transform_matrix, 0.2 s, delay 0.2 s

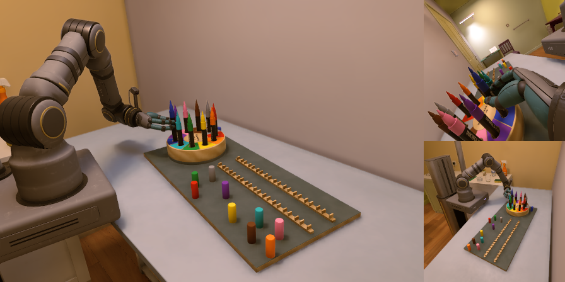R 427 158 124, 90 -40 -20, -41 -91 0, 11, tips 13 27 105, 17 51 105, 3 52 105. Base. Camera 63 -745 474, 44 80 -40, 86 -51 -7
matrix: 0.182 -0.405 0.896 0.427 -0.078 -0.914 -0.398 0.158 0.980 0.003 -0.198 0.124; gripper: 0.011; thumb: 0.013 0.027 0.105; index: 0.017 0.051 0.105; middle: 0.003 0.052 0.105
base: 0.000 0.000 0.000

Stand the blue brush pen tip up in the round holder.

matrix: 0.183 -0.405 0.896 0.427 -0.078 -0.914 -0.398 0.158 0.980 0.003 -0.199 0.111; gripper: 0.000; thumb: 0.014 0.039 0.101; index: 0.017 0.043 0.103; middle: 0.003 0.049 0.104
